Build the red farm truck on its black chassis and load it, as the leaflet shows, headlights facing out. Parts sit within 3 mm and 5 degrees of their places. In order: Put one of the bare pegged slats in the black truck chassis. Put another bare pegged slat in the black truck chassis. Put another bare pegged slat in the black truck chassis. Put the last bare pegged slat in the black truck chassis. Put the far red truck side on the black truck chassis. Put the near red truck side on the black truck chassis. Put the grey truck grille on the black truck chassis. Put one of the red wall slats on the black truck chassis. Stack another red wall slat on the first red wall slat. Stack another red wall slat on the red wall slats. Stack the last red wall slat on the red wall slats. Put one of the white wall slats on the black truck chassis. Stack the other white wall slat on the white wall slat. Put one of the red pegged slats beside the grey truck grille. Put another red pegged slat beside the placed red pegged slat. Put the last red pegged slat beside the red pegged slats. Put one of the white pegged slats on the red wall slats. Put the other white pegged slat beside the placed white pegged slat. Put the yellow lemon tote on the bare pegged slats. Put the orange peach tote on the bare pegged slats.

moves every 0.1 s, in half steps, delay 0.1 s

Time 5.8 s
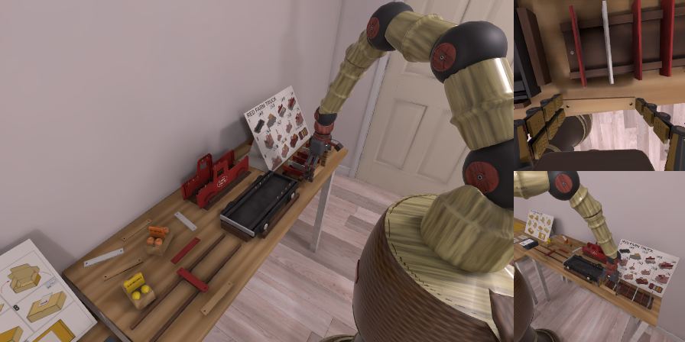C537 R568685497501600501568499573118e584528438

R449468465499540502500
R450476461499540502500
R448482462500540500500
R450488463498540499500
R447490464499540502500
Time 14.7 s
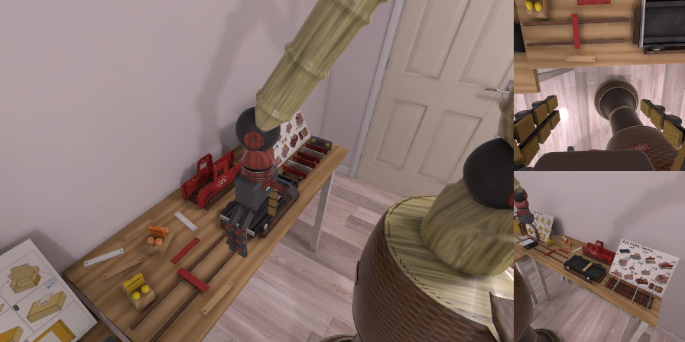C537 R504630364500600500556500583132e565476353

B504500500
B510501500
B517503500
R497500503 B523504500
B529504500
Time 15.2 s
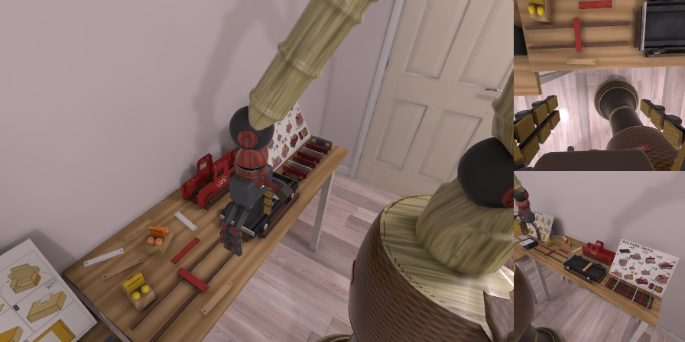C537 R498630365500600500556500583132e558476355

B534504500
B537505501
B539506501
B540506500
B540506500
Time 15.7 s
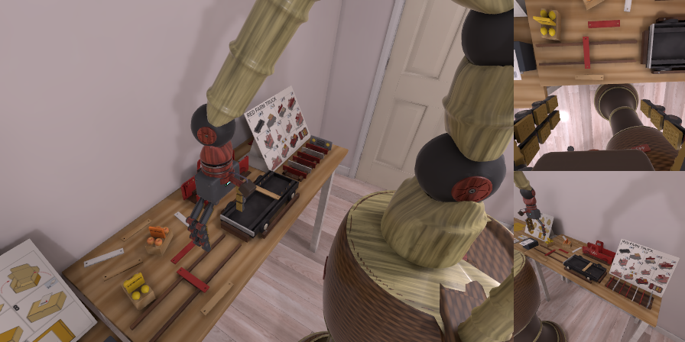C537 R479630369500600500556500583132e540476358

B537505500
B533504500
B528504500
B522503501
B515502500
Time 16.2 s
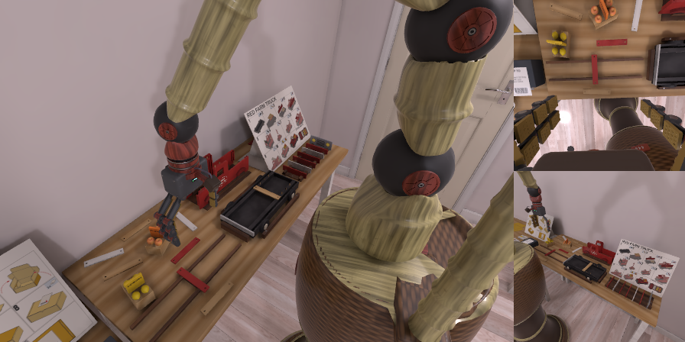C537 R463630372501600500556500583132e525476361

B508501500
hold
hold
hold
hold
